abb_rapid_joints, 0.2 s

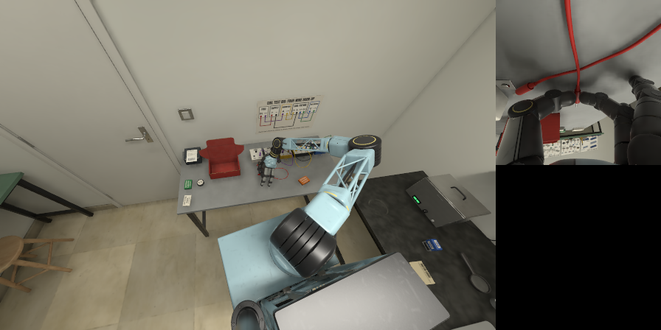R joints 68 91 59 99 120 -55 14, 604 -132 16, -13 50 -86, -99 -1 14, 4, tips 0 -16 159, 30 97 175, 0 11 162, -30 94 177. Torso joints 682. Camera 9 178 1025, 56 -20 -80, -34 -94 0
MoveAbsJ [67.7,91.0,59.1,98.6,120.2,-54.9,14.1], vmax, fine, tool0;
g_MoveTo 3.6;
Set_thumb [0.0,-15.9,158.6];
Set_index [30.3,97.2,174.9];
Set_middle [0.0,11.0,161.7];
Set_ring [-30.3,93.8,176.7];
Set_torso [682.4];

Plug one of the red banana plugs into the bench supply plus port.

MoveAbsJ [68.3,91.2,59.0,99.1,119.7,-53.9,13.9], vmax, fine, tool0;
g_MoveTo 0.0;
Set_thumb [0.0,1.1,147.6];
Set_index [30.3,94.0,176.6];
Set_middle [0.0,-16.0,140.8];
Set_ring [-30.3,93.9,176.6];
